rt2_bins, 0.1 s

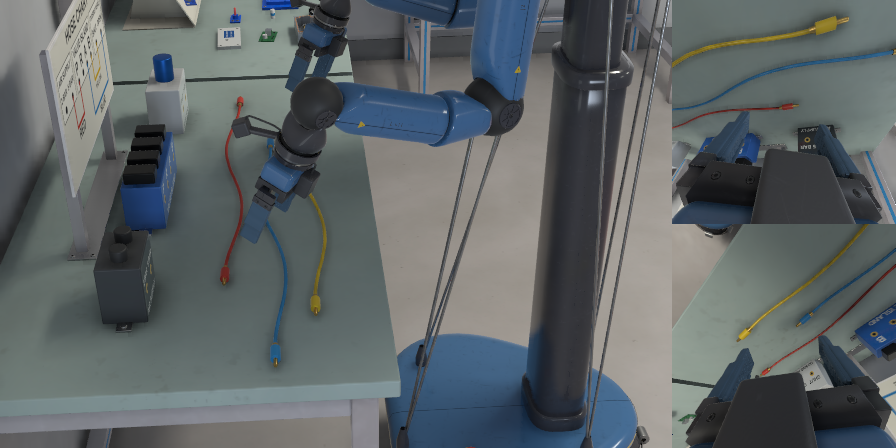R 390 -203 124, 37 -2 -93, 50 84 19, 94. L 464 325 125, 37 -17 -91, 45 90 2, 94. Base. Camera 404 1661 914, -3 -86 -52, -100 5 -2

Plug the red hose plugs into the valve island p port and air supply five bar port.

0 132 124 126 133 128 99 0 129 128 125 136 133 121 0 128 128 128
